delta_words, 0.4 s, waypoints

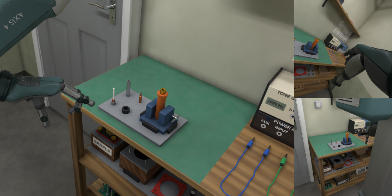R -147 406 486, 45 88 13, 87 -47 15, 80, tips 15 -12 123, 17 106 124, 4 60 109. Camera 650, 5 58 81, 100 -9 0

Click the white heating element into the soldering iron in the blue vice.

R close 9t500500500i498500500m501483467
